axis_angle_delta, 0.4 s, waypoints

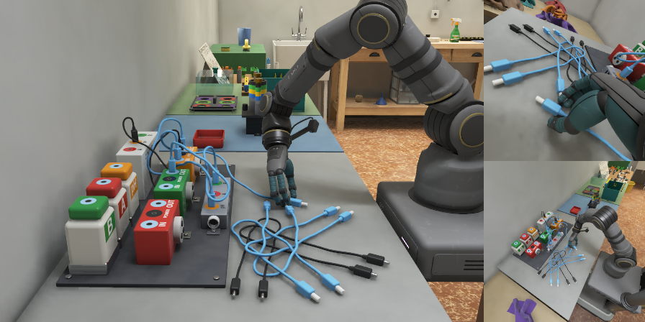R 378 -38 15, -32 16 -93, 45 90 0, 28, tips 13 19 105, 18 60 105, 3 60 105. Base. Camera 476 863 415, 0 -94 -33, -100 0 0

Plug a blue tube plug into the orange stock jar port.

position: 0.0 0.0 -0.1; rotation: -0.72 0.69 0.06 0.1; gripper: 1.9; thumb: 0.0 0.6 0.0; index: 0.0 -0.4 0.0; middle: 0.0 -0.4 0.1
